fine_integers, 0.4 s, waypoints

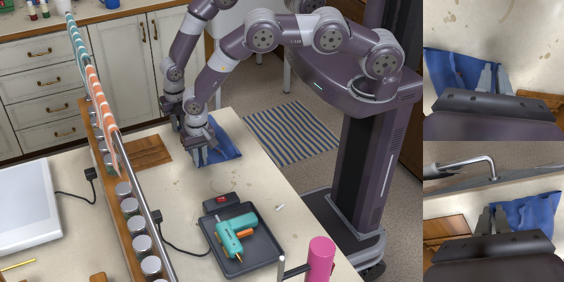R 522 -172 813, 1 -1 -100, -100 -2 -1, 14. L 514 17 813, 0 0 -100, 100 1 0, 15. Base. Camera 823 1033 1780, -25 -72 -64, -93 36 -4
52220,-17159,81319,-22415,22011,-119,1445,51408,1694,81323,-22065,-22324,51,1534,0,0,0

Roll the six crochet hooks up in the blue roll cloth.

52115,-17203,81022,-22412,22014,-118,1381,51354,1747,81080,-22051,-22310,70,1228,3,7,0
